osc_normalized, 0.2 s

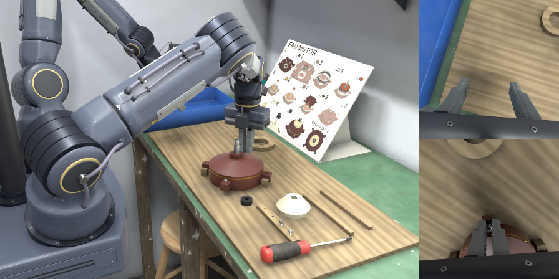R 550 60 60, 0 0 -100, 62 -79 0, 8. L 436 291 135, 47 7 -88, 15 -99 0, 59. Base. Camera 9 -875 568, 38 83 -41, 91 -42 0

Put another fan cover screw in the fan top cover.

[-0.003, 0.001, -0.014, -0.001, 0.004, 0.013, 0.59, 0.000, 0.000, 0.000, 0.000, 0.000, 0.000, -0.08, 0.000, 0.000, 0.000]
